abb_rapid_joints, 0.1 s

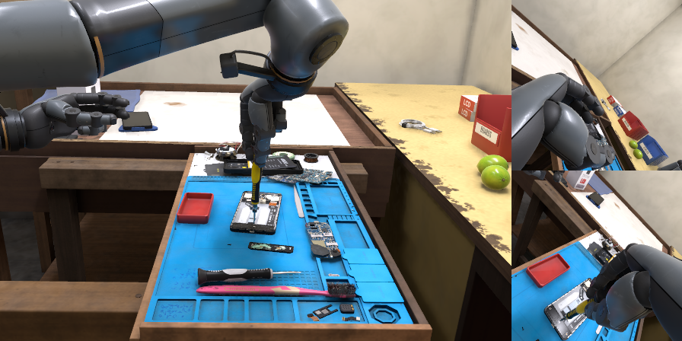R joints 75 29 -31 36 90 -87 -67, 724 -150 129, 1 7 -100, 12 99 7, 3, tips 16 35 123, 24 56 125, 6 54 124, -14 43 56. L joints 121 15 -127 114 -145 100 60, 549 23 159, 89 -45 -2, -45 -89 -5, 43, tips 17 -17 124, 26 -76 125, 6 -76 125, -13 -40 67. Torso joints 496. Camera 451 -746 353, 39 85 -36, 91 -40 3
T_ROB_R: MoveAbsJ [74.7,28.7,-30.9,36.5,89.8,-86.6,-67.3], vmax, fine, tool0;
T_ROB_R: g_MoveTo 3.5;
T_ROB_R: Set_thumb [16.4,35.0,123.1];
T_ROB_R: Set_index [24.3,56.2,124.5];
T_ROB_R: Set_middle [5.6,53.6,124.3];
T_ROB_R: Set_ring [-13.6,43.4,56.0];
T_ROB_L: MoveAbsJ [121.3,14.6,-126.9,114.0,-145.2,100.3,59.8], vmax, fine, tool0;
T_ROB_L: g_MoveTo 42.9;
T_ROB_L: Set_thumb [16.7,-16.9,123.5];
T_ROB_L: Set_index [26.2,-76.4,125.0];
T_ROB_L: Set_middle [5.6,-76.2,124.8];
T_ROB_L: Set_ring [-13.1,-40.3,66.7];
Set_torso [496.1];

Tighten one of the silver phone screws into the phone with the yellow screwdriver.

T_ROB_R: MoveAbsJ [74.6,29.2,-30.7,37.8,89.8,-87.1,-66.3], vmax, fine, tool0;
T_ROB_R: g_MoveTo 0.0;
T_ROB_R: Set_thumb [17.9,45.5,120.1];
T_ROB_R: Set_index [24.4,48.7,121.8];
T_ROB_R: Set_middle [5.6,48.0,121.6];
T_ROB_R: Set_ring [-13.5,43.5,55.9];
T_ROB_L: Set_thumb [16.8,-17.0,123.6];
T_ROB_L: Set_index [26.1,-76.5,124.9];
T_ROB_L: Set_middle [5.6,-76.4,124.8];
T_ROB_L: Set_ring [-13.2,-40.4,66.3];
